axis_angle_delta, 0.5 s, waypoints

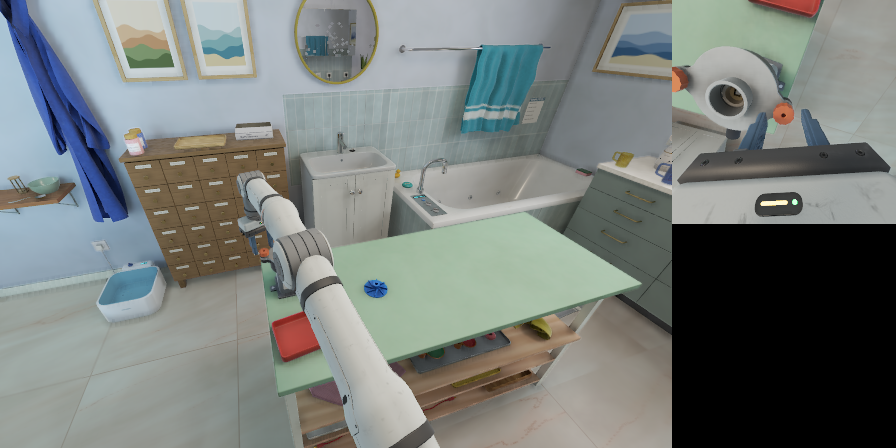R 782 208 1017, 0 0 -100, -48 88 0, 47. Camera 11 131 1598, 81 -17 -55, -21 -98 0

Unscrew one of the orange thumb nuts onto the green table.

position: 0.0 0.0 -2.0
